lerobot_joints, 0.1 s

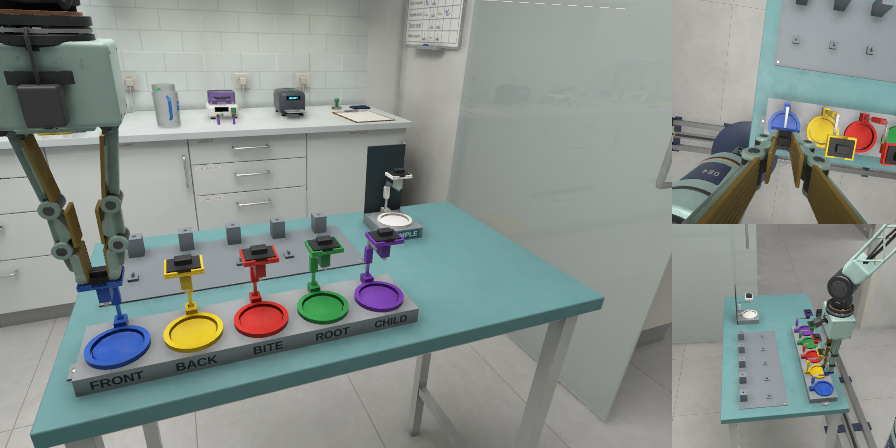R joints 37 6 142 2 30 -39, 358 -243 162, 3 0 -100, -1 -100 0, 21. Torso joints 72. Base. Camera -153 -353 411, 85 -33 -41, -35 -94 2
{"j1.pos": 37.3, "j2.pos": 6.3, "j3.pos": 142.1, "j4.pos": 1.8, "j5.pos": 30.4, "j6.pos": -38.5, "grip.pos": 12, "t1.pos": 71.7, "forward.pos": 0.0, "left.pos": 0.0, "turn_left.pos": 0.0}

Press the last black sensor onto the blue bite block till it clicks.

{"j1.pos": 37.1, "j2.pos": 6.0, "j3.pos": 141.4, "j4.pos": 1.5, "j5.pos": 31.7, "j6.pos": -38.0, "grip.pos": 7, "t1.pos": 71.6, "forward.pos": 0.0, "left.pos": 0.0, "turn_left.pos": 0.0}
